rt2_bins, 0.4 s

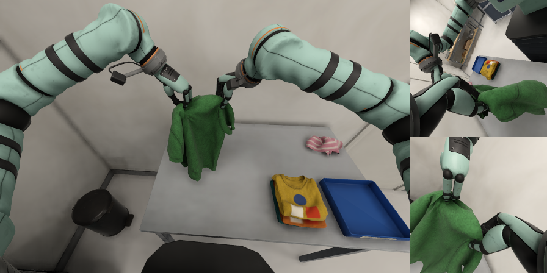R 484 -11 403, 0 13 -99, 86 51 6, 0, tips 14 32 105, 19 43 105, 3 41 106. L 458 105 412, 26 1 -97, 20 98 6, 0, tips 16 -34 105, 16 -47 105, 3 -37 104. Base. Camera 96 7 671, 68 6 -73, 8 -100 0

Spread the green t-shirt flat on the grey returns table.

0 128 128 128 128 128 128 254 128 128 128 128 128 128 128 128 128 128 128 128 128 128 128 255 128 128 128 128 128 128 128 128 128 128 128 128
